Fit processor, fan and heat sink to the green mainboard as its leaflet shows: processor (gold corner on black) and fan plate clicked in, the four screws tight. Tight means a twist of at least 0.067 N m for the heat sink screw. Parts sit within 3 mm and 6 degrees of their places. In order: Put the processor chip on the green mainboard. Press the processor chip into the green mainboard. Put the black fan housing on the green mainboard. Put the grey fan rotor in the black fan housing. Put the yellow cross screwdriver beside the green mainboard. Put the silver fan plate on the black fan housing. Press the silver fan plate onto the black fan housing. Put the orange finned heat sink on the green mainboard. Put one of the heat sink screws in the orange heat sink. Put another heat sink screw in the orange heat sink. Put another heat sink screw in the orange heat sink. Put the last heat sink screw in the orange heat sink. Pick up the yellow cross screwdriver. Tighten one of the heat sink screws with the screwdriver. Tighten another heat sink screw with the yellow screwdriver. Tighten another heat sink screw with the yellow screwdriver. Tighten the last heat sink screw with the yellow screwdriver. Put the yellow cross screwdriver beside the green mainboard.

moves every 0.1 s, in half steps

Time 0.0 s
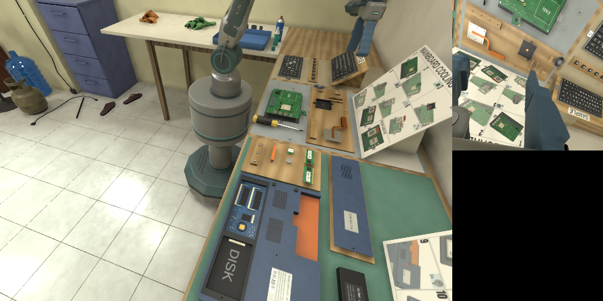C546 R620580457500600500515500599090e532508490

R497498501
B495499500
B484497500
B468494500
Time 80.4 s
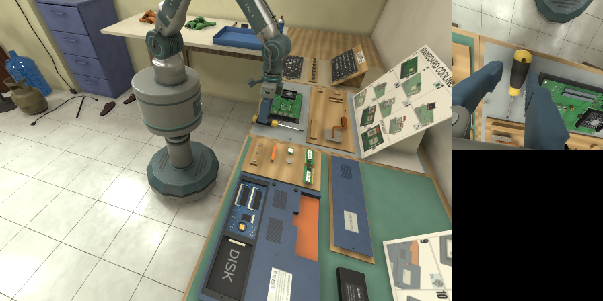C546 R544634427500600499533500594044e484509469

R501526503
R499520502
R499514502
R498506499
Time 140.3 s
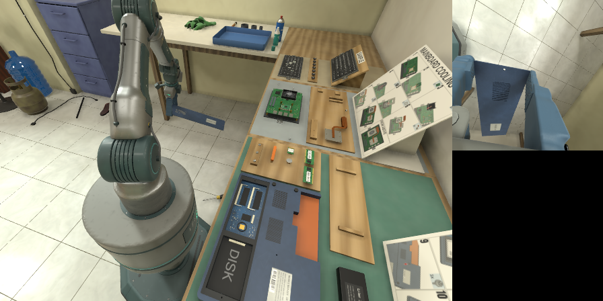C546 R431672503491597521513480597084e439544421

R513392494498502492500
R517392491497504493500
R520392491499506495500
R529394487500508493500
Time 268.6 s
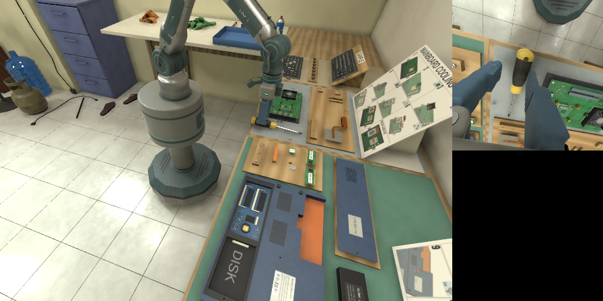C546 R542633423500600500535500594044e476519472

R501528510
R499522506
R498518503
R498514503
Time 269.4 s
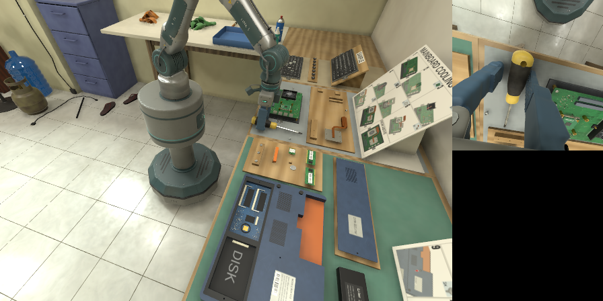C546 R542640423500600499535500594044e479521470

hold
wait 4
R499498502500502500468
hold
R497498501500500500500
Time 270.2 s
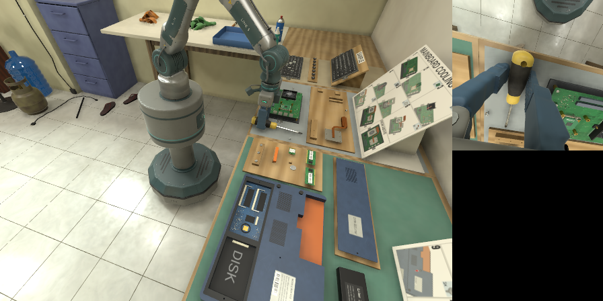C546 R542640423500600500536500593033e479521470

hold
hold
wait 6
R498472503
R498450508
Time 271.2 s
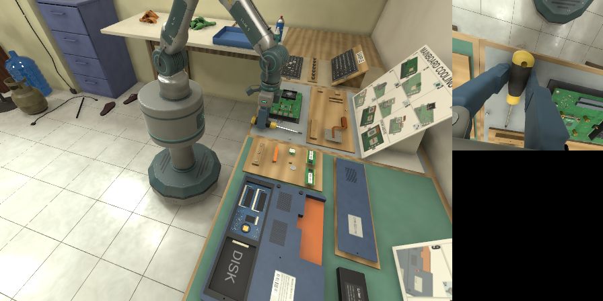C546 R542639423500600500535500594032e478521470

R491444527
R478460552
R467478578
R461488596500498500500
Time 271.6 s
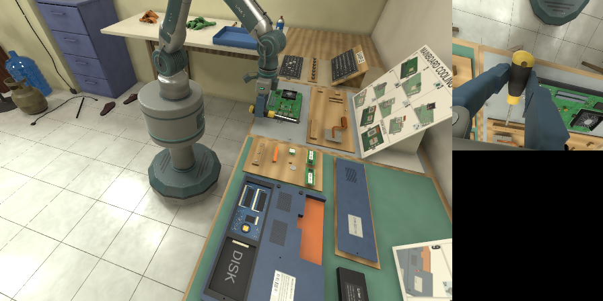C546 R539631432501600499535501594032e471516477

R458496603
R457498605
R457498605
R457498605502498501500
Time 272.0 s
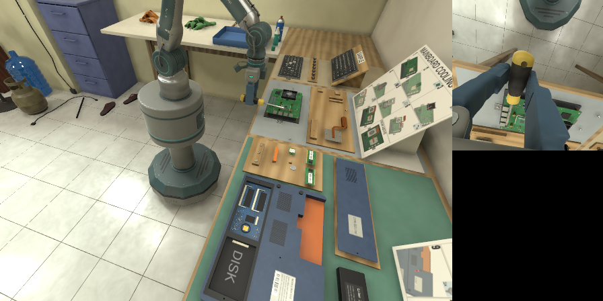C546 R530631452500600499535501594032e461511488

R457496605
R457498605
R456500604
R459504599502498501500
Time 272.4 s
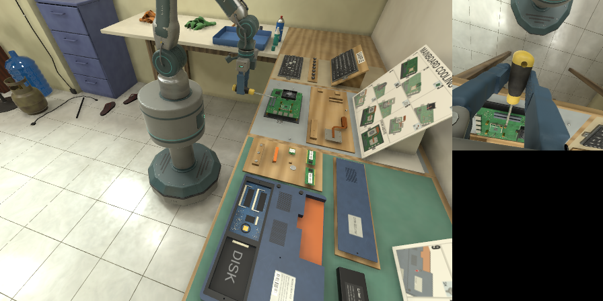C546 R522631473500600498534502594032e451508496

R465514584
R475524564
R484530537
R493530515
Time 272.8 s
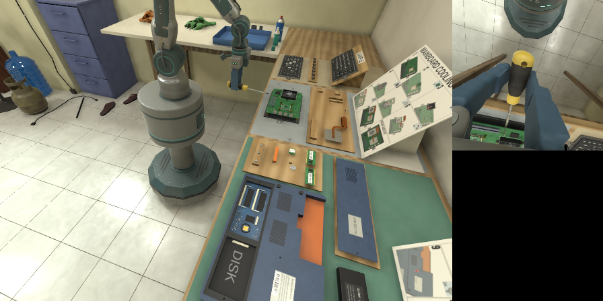C546 R517635486499600498533502594032e447507499

R499520502
hold
hold
hold
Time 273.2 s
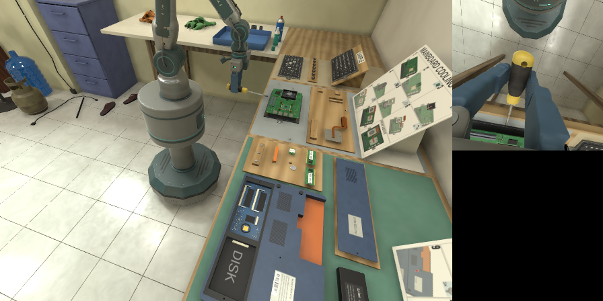C546 R517638486499600499533501594032e450508498

hold
hold
R498498499
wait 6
R507500497501500498500
R513502494
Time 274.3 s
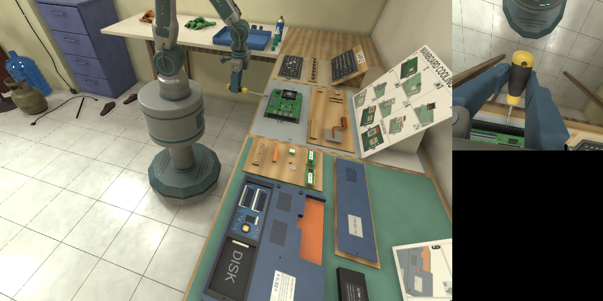C546 R517638486500600499533501594032e450508498

R517502491
R516500493
R515498495
R515496495
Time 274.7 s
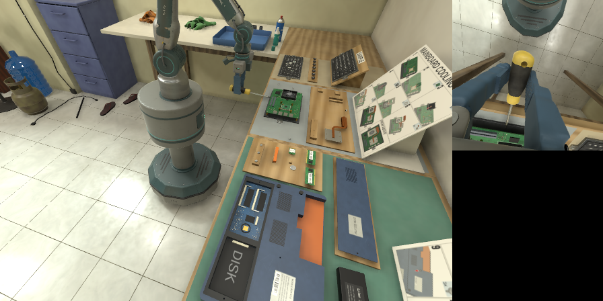C546 R521639485500600500533500594032e454508497

R509496496
hold
hold
hold
hold
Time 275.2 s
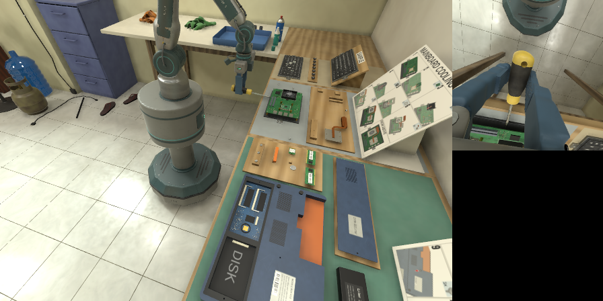C546 R522639484500600500533500594032e455509497

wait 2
R503500499
R508502498
R511504497
R511502497500498500500
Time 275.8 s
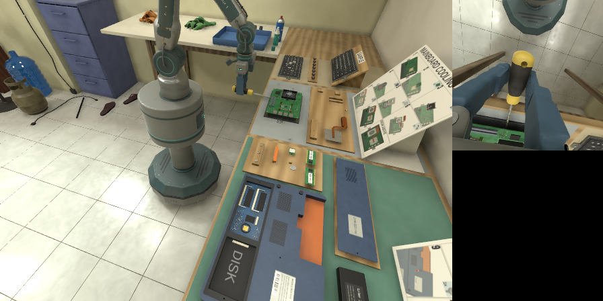C546 R524639484501600499533500594032e456509497

R511502497
R512502496
R512502496
R513500494
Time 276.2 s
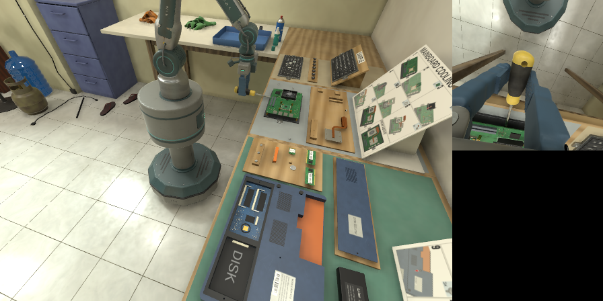C546 R526640483501600499532500595032e459509496

R515498495
R515498495
R515498495
R515498495
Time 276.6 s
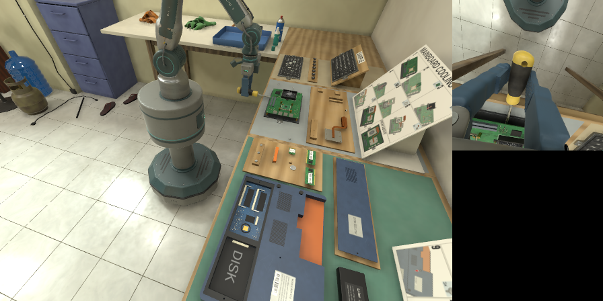C546 R530640482500600499532500595032e462510496

R516498496
R514498497
R508498498
hold
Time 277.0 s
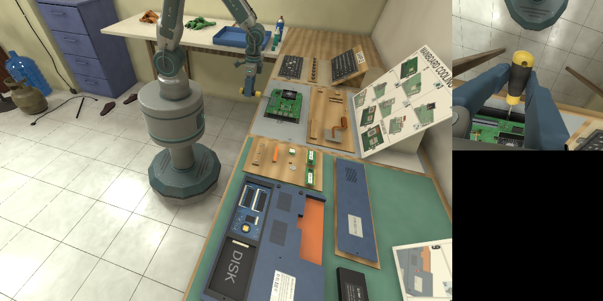C546 R533640481500600499532500595032e464511495

hold
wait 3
R503496499
R507496497
R512496496502500501500
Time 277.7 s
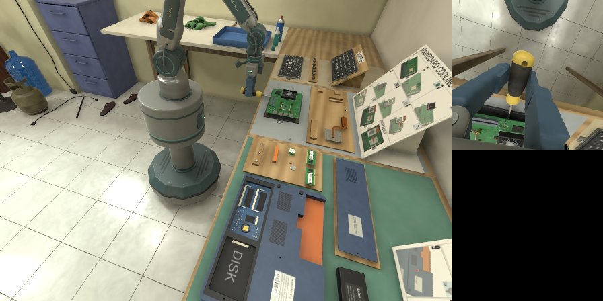C546 R534640480500600500532500595032e465511495

R512494496
R512494496
R513496494
R513498494
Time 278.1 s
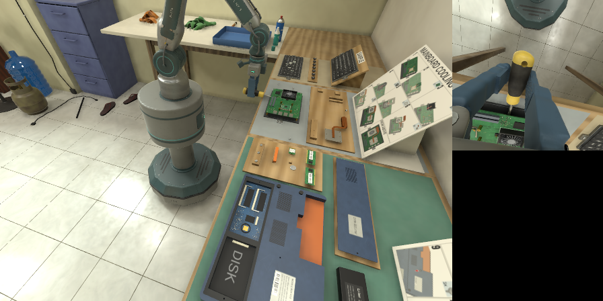C546 R537639479499600500532500595032e467512494

R513498494
hold
R503496499
hold
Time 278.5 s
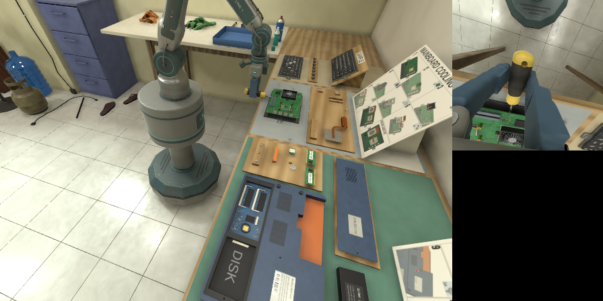C546 R538639479500600500532500595032e469512494

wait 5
R501498498
R507498497
R509498496
R511498497
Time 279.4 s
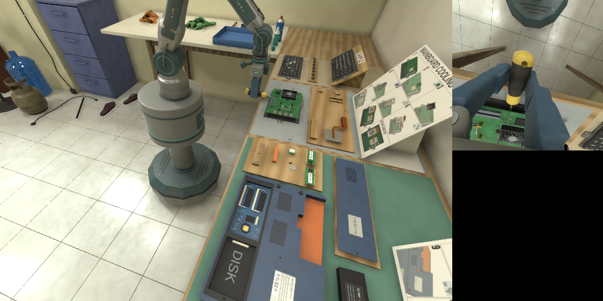C546 R539639478500600500532500595032e470513493

R509498496
R509498496
R509496496500500500500
R508496498
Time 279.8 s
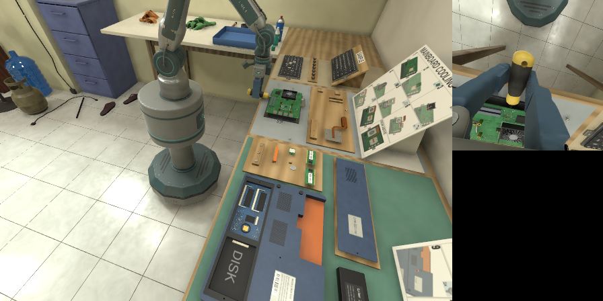C546 R542639478499600500532500595032e471513493

R505496499
hold
hold
hold
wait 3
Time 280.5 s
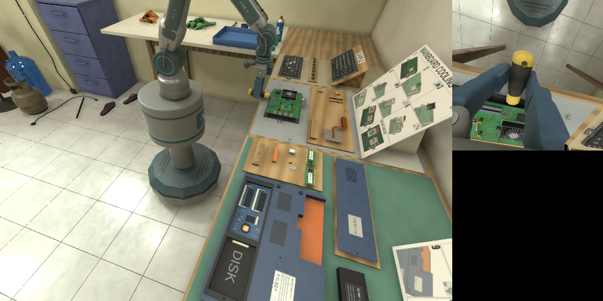C546 R543639477499600500532500595032e472513493

R485498505
R470496510
R453496516
R441496520
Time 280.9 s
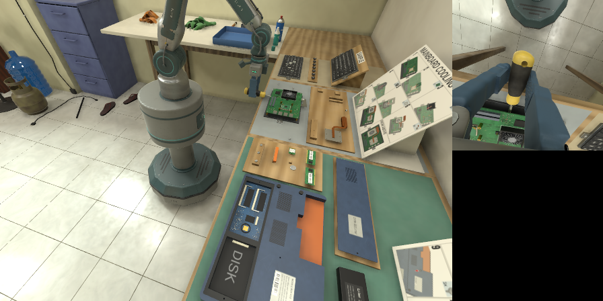C546 R536639479500600500532500595032e468512494

R434498521
R433498522
R433498522501500503500
R434496523
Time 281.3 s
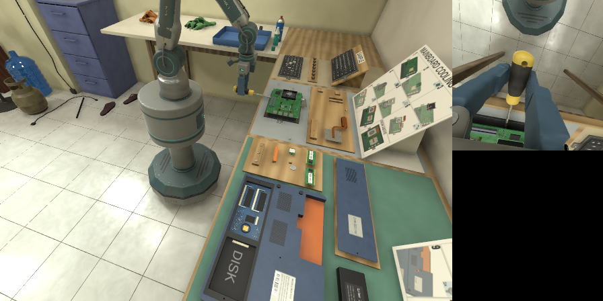C546 R523639484499600500533500595032e458509496

R435492522
R439484519
R457466509
R483452494
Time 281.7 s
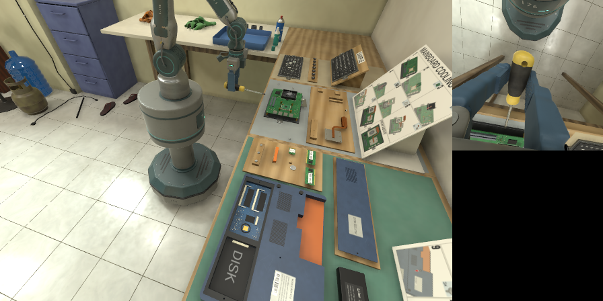C546 R513635487499600500532500595032e446507499

R512458461
R533474426500502500500
R547490402
R551496393
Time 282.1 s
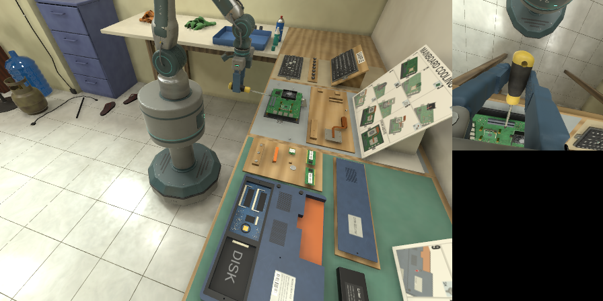C546 R520631472499600502533499594032e448508497

R552498391497500498500
R552498391
R552496391
R552496391
